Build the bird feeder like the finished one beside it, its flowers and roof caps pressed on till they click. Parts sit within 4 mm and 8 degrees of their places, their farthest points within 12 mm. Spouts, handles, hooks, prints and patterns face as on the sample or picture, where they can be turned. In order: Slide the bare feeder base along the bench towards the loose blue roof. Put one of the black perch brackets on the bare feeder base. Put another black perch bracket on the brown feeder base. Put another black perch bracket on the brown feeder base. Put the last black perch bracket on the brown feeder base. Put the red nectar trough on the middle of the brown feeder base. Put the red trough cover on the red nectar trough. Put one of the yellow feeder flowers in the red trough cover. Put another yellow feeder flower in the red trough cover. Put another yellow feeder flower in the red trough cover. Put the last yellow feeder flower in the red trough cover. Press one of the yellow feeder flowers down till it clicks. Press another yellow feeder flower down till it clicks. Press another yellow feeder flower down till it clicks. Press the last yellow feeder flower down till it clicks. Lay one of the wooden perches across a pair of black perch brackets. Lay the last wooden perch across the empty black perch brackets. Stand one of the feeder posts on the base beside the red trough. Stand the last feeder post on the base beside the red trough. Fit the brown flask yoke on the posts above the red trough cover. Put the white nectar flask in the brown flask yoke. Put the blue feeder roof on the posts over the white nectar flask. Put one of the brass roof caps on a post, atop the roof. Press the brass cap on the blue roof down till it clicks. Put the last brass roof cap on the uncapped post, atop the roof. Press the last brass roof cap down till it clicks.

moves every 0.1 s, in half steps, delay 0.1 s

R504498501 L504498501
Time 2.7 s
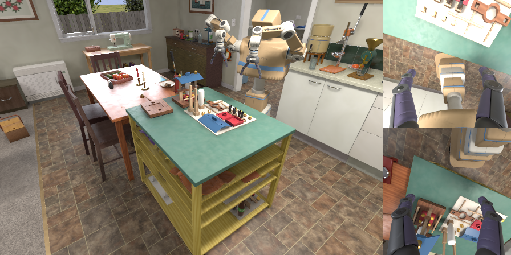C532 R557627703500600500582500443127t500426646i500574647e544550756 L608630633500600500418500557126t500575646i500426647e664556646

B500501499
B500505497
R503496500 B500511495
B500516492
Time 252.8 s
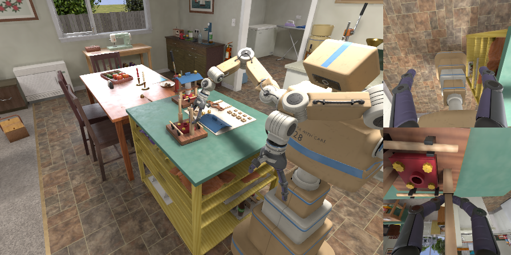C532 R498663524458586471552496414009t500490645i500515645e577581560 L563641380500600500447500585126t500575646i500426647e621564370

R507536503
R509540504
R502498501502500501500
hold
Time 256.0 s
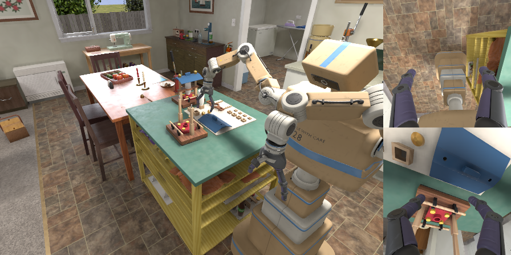C532 R521665571489598481582498442089t500447646i500552647e577572555 L562641380500600500447500585126t500575646i500426647e621564369

R551524589518476492500
R551524589518476492500
R551524589518476492500
R550522591517476494500
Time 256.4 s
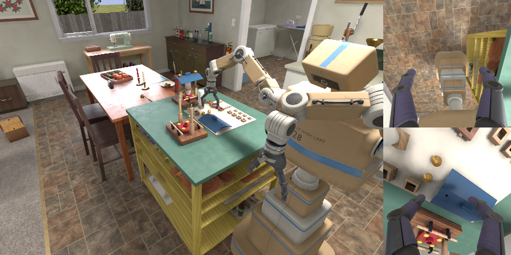C532 R531671590498600492590499457089t500447646i500552647e573575555 L562641380500600500447500585126t500575646i500426647e621564369

R548522592519476495500
R547522594519476495500
R542522594519476497500
R538522595520478497500
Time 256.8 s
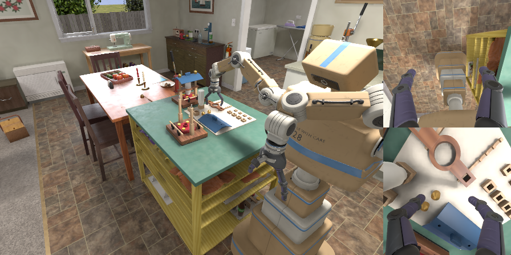C532 R541676611502600504597499474089t500447646i500552647e571582558 L562641380500600500447500585126t500575646i500426647e621564369

R525518583518480498500
R514514568515484500500
R503510546511488500500
R499506525506494500500
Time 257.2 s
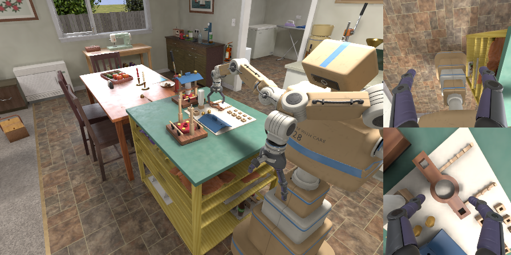C532 R545680627502599515599500487089t500447646i500552647e570592562 L562641380500600500447500585126t500575646i500426647e621564369

R498506510
R501502503502500501500
R503500499
hold
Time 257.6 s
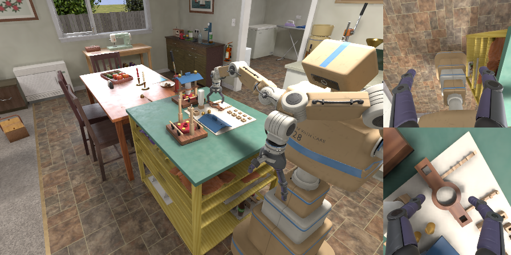C532 R544682630502598517599500489089t500447646i500552647e569597563 L562642380500600500447500585126t500575646i500426647e621564369

hold
hold
hold
R501498496
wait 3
R503510497t500507500i500495500
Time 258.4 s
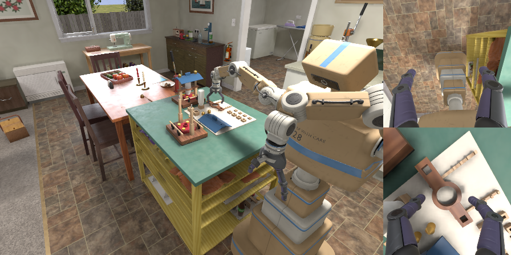C532 R544682630502598517599500489089t500447646i500552647e569597563 L562641380500600500447500585126t500575646i500426647e621564369

R501522496
R501524496t500505500i500495500
R503520497i500495500
R503512499i500495500
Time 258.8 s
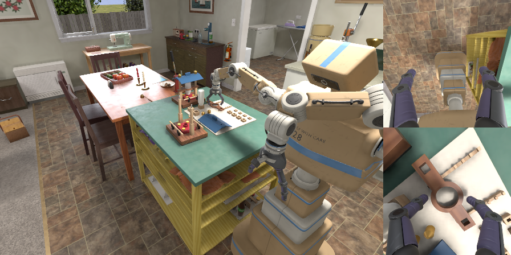C532 R544686630502598517599500489079t500453646i500548647e569599563 L562641380500600500447500585126t500575646i500426647e621564369

R503504499t500501500i500495500
Rt500502500i500495500
Rt500503500i500495500
Rt500504500i500495500
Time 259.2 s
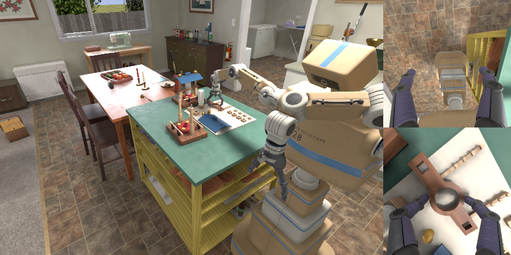C532 R544688630502598517599500489072t500454646i500542647e569601563 L562641380500600500447500585126t500575646i500426647e621564369

Rt500504500i500495500
Rt500504500i500493500
Rt500515498i500478496
Rt500526495i500463489
Rt500529493i500459486
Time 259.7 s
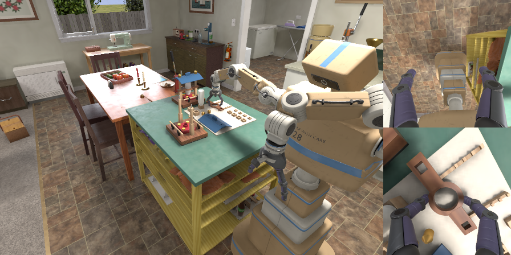C532 R544688630502598517599500489065t500457646i500538647e569601563 L562641380500600500447500585126t500575646i500426647e621564369

R503494497t500531493i500458485
R503488497
R503484499
R503484499
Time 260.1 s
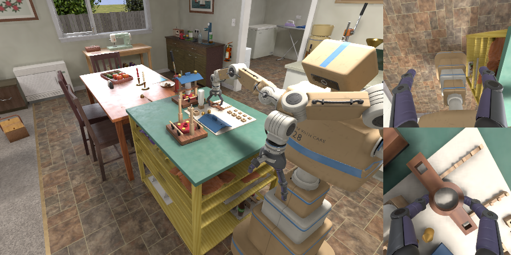C532 R544687630502598517599500489063t500458646i500538646e569600563 L562641380500600500447500585126t500575646i500426647e621564369

R503484499
R503488497
R503492497
hold
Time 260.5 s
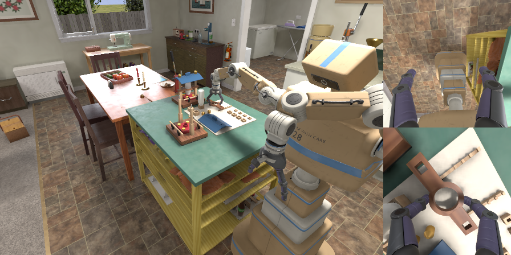C532 R544685630502598517599500489063t500458646i500538646e569599563 L562641380500600500447500585126t500575646i500426647e621564369

hold
R506492479
R510486459
R511476435
R508472419
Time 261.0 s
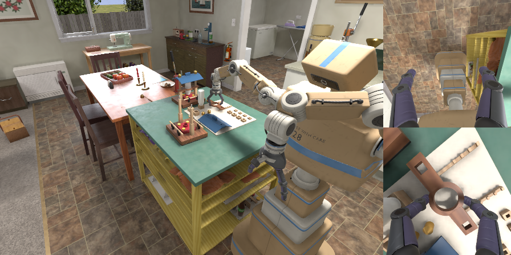C532 R545684626502598517599500489063t500458646i500538646e570592562 L562641380500600500447500585126t500575646i500426647e621564369

R498468407
R488466401
R468468401
R451472412
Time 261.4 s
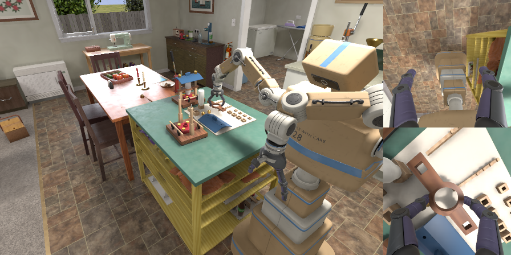C532 R544678607502598518599500489063t500458646i500538646e572575555 L562642380500600500447500585126t500575646i500426647e621564369

R435476420498502499500
R425478427
R421478432
R420478436
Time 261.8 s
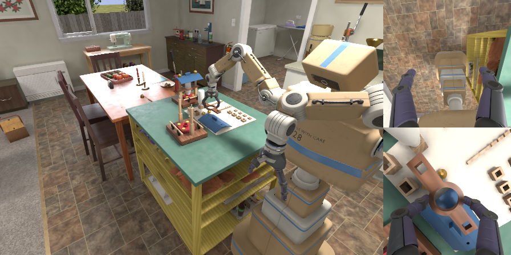C532 R531673590502598518599500489063t500458646i500538646e567570548 L562642380500600500447500585126t500575646i500426647e621564370

R428482443
R439486452
R456488465
R473490476
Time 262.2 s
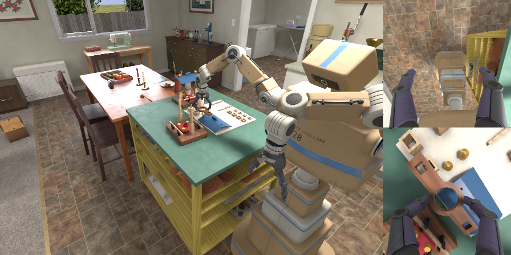C532 R515670578503598518599499488063t500458646i500538646e558571541 L562642380500600500447500585126t500575646i500426647e621564369

R489492489
hold
R503496499499500502500
hold
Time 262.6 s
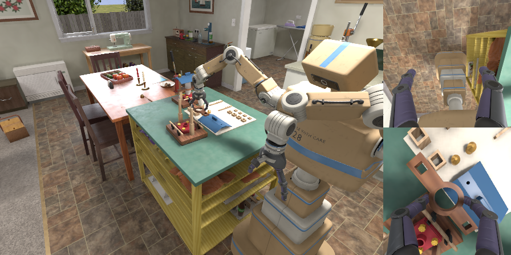C532 R511669575503598518599500488063t500458646i500538646e556571540 L562641380500600500447500585126t500575646i500426647e621564369

hold
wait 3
R504496501
hold
hold
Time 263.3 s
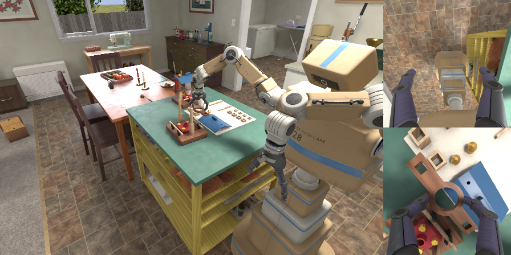C532 R511669575502598517599500488063t500458646i500538646e556571540 L562641380500600500447500585126t500575646i500426647e621564369

hold
R504492500 L504494500
R504482500e496492500 L504484500e497488507
R503468499e495478502 L504470500e499472508
R503454499e497466503 L504456500e498460510
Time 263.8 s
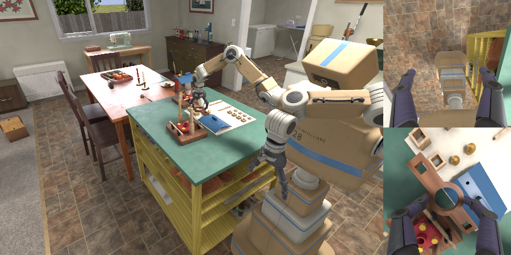C532 R511667576502598517599500488063t500458646i500538646e557570540 L562639380500600500447500585126t500575646i500426647e621563370

R503444499e497460501 L504446500e501454513
R503442499e498460499 L504444500e501456513
R503448499e498462499 L503450499e500458511
R504454500e496464500 L503456499e497462507
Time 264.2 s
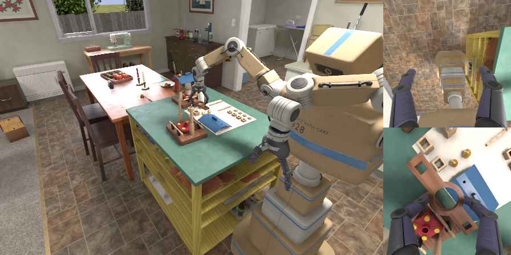C532 R511656575502598517599500488063t500458646i500538646e557561540 L563629380500600500447500585126t500575646i500426647e622553371

R504458500e495466502 L504458500e497464507
R504456500e496466500 L504456500e497462507
R504458500e496466500 L504460500e497464507
R503460499e493468502 L503462499e496464505
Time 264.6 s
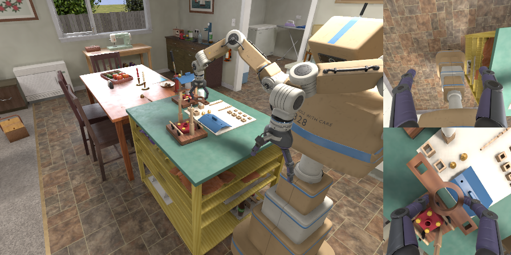C532 R511648576502598517599500488063t500458646i500538646e558553541 L562620380500600500447500585126t500575646i500426647e623544372

R503456499e495464502 L503458499e497460507
R503452497e496462500 L503456499e497458507
R503458497e495466502 L504460500e497460503
R504470500e492476503 L505472498e496470500
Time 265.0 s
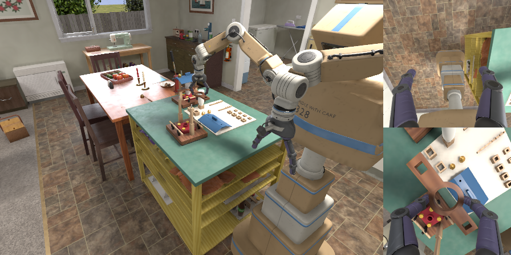C532 R511639575502598517599500489063t500458646i500538646e558544541 L562612380500600500447500585126t500575646i500426647e623535372

Re492492503 Le495486502
hold
hold
hold
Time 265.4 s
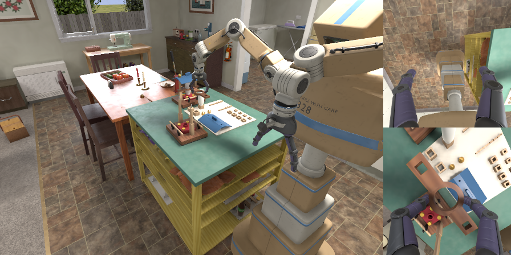C532 R511637576502598517599500488063t500458646i500538646e557540542 L562610380500600500447500585126t500575646i500426647e623531372

hold
R494488483
R484482466
R472476446500502500500
R464470434
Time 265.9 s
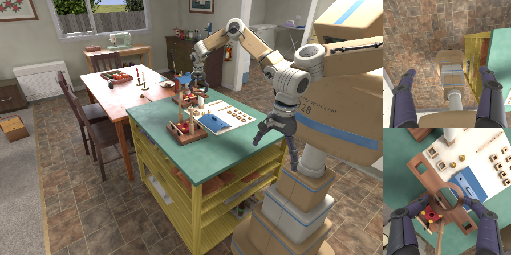C532 R509636572502598517599500488063t500458646i500538646e557540540 L562609380500600500447500585126t500575646i500426647e623531372

R457466423 L504498500
R454466420
R451466416
R453470417
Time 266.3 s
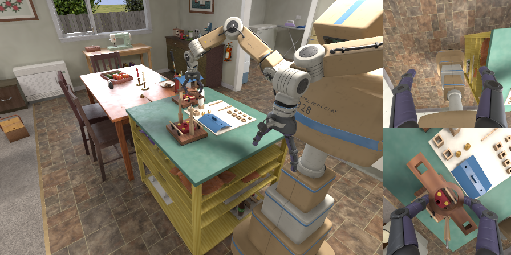C532 R499630557502598518599500487063t500458646i500538646e551537531 L562610380500600500447500585126t500575646i500426647e623530372

R460478426
R469488443
R481498462
R492506482500502500500
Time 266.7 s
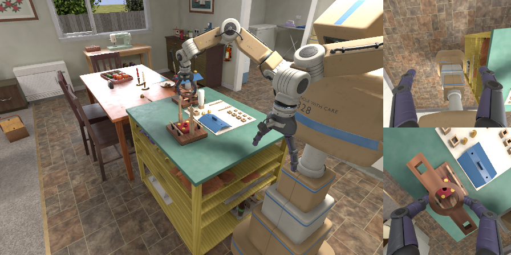C532 R490626542503598518599500487063t500458646i500538646e545538520 L562610380500600500447500585126t500575646i500426647e623530372

R500508494
R503504499
hold
hold
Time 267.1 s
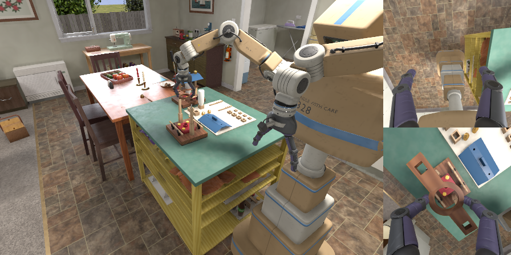C532 R488628539503598518599499487063t500458646i500538646e544540518 L562609380500600500447500585126t500575646i500426647e623530372

R504504500499500502500
R503512499499502502500
R503522499
R503526499500502500500
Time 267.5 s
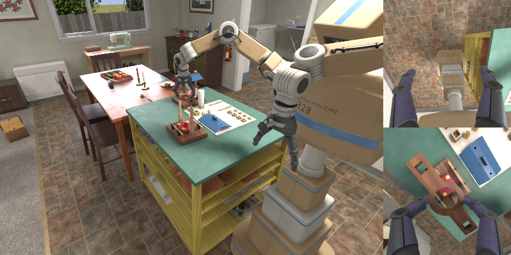C532 R488630539502598517599500486063t500458646i500538646e543541519 L562609380500600500447500585126t500575646i500426647e623530372

R504526500
R504520500
R505512498
R504504500
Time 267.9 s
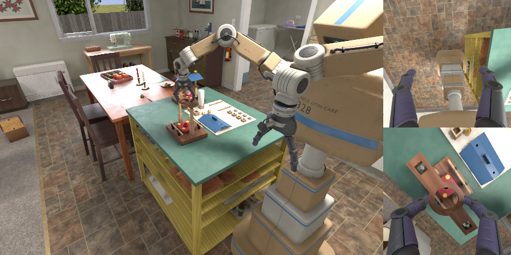C532 R488636539503598517599500485063t500458646i500538646e542543520 L562609380500600500447500585126t500575646i500426647e623530372

hold
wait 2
R505498498
R507500498
R507502498
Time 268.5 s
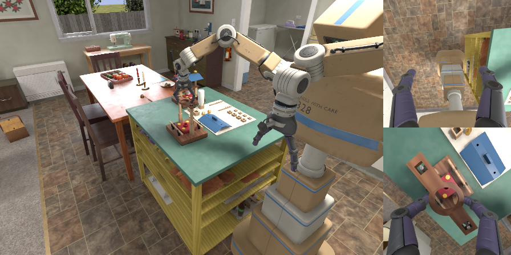C532 R488637539503598517599500485063t500458646i500538646e542544520 L562609380500600500447500585126t500575646i500426647e623530372

R504504500
R503506499
R503504497
R506500496
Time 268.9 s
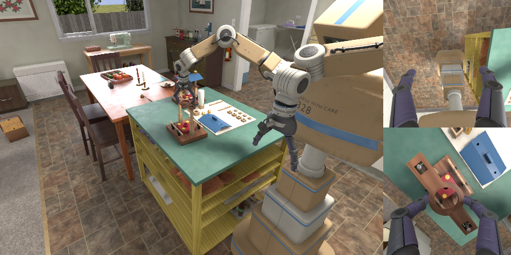C532 R488638539503598517599500485063t500458646i500538646e541545520 L562609380500600500447500585126t500575646i500426647e623530372

R507500498
R506500500
R506500502
R504498501
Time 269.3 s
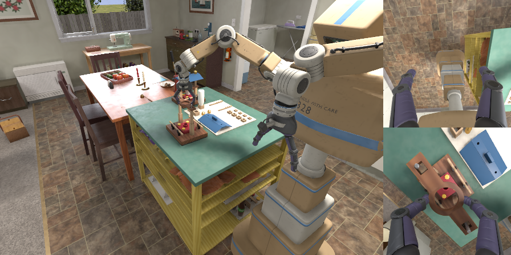C532 R489639539503598517599500485063t500458646i500538646e541545521 L562609380500600500447500585126t500575646i500426647e623530372

R503498499
R503498499
R503498499
hold
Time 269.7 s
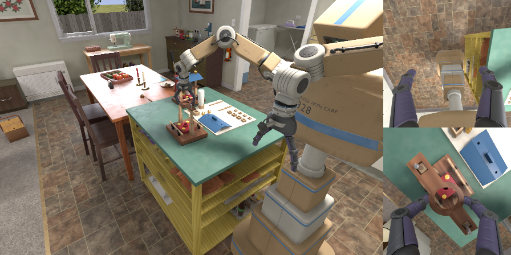C532 R489640539503598517599500485063t500458646i500538646e541545521 L562609380500600500447500585126t500575646i500426647e623530372

hold
R504506500
R503518499498500499500
R503526499
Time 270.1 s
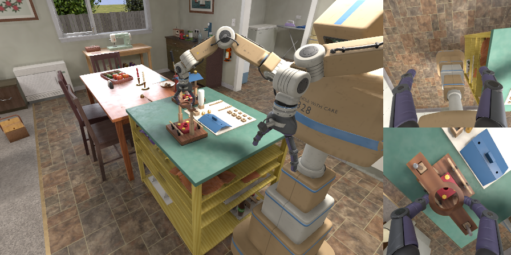C532 R489642539503598517599500485063t500458646i500538646e541546521 L562609380500600500447500585126t500575646i500426647e623530372

R503532499
R504542500
R504548500 L504498500
R504550500
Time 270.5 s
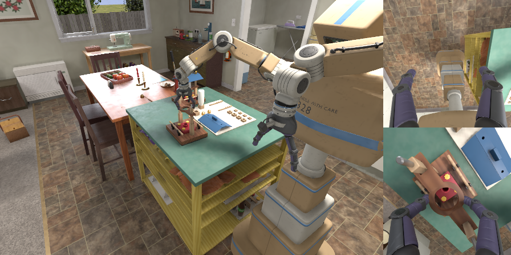C532 R488650539504599516599499485063t500458646i500538646e538551521 L562609380500600500447500585126t500575646i500426647e623530372

R503550499
R503542499
R504532500
R504520500
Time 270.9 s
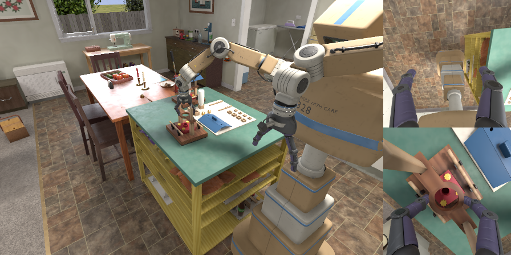C532 R488661539504599517599499485063t500458646i500538646e536558522 L562609380500600500447500585126t500575646i500426647e623530372

R504512500
R503506499
R503502499
hold
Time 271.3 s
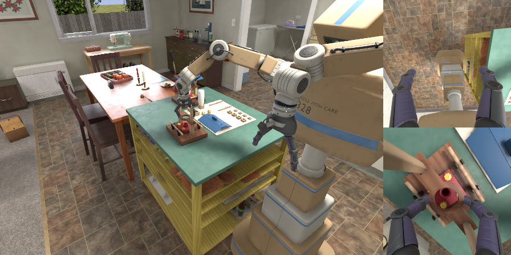C532 R488664539503599516599499485063t500459646i500538646e535560522 L562609380500600500447500585126t500575646i500426647e623530372

hold
R504500500t500523496i500467491
Rt500508499i500488498
Rt500499500i500501500
Rt500497500i500503500
R505496498t500495500i500504500
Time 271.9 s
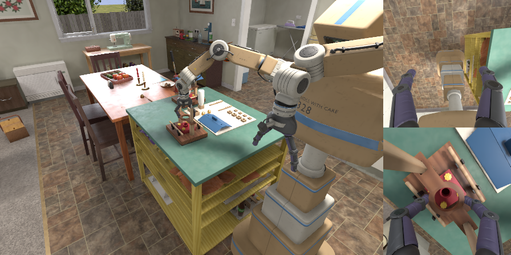C532 R488664539503599516599499485067t500457646i500540646e535561522 L562609380500600500447500585126t500575646i500426647e623530372

Rt500492500i500509500
R504492500t500495500
R504488500t500499500i500505500
R504472500i500501500
